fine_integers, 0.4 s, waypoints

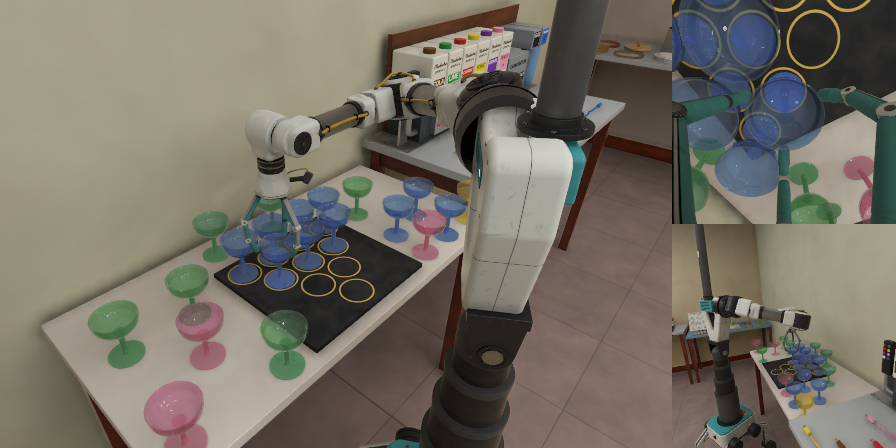R 469 -267 123, 0 0 -100, 0 100 0, 87, tips 0 -49 199, 44 25 199, -43 25 200. Base. Camera 137 582 771, 18 -82 -55, -98 -22 0
46880,-26662,12324,-58,31404,20,8678,0,-4927,19942,4384,2490,19936,-4303,2484,19967,0,0,0

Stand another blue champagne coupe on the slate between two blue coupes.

46899,-26679,12199,-59,31457,-24,8828,0,-5031,19943,4507,2555,19942,-4402,2542,19971,10,-29,-1
